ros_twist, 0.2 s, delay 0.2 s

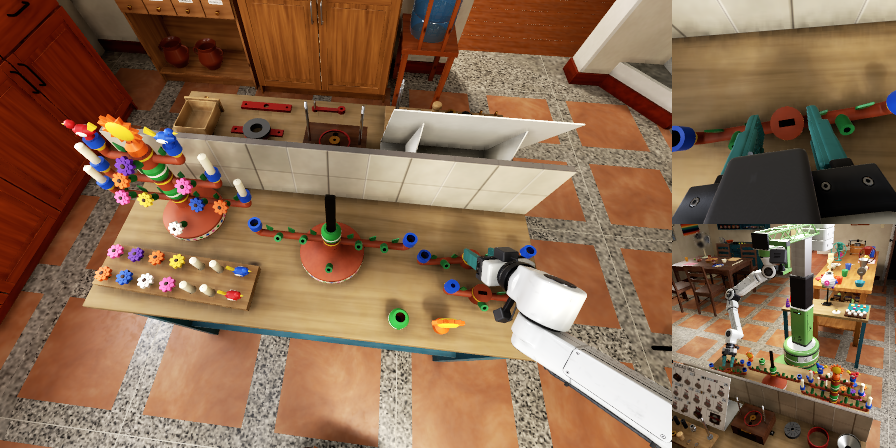R 853 -29 72, 59 25 -77, 39 -92 0, 50. Base. Head 20 63. Camera 502 217 720, 43 16 -89, 35 -94 0

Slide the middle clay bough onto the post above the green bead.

twist: {linear: {x: 0.021, y: 0.005, z: -0.046}, angular: {x: 0.00, y: 0.00, z: 0.00}}
gripper: {position: 0.050}
cmd_vel: {linear: {x: 0.000, y: 0.000}, angular: {z: 0.00}}
head: {pan: 0.00, tilt: 0.00}
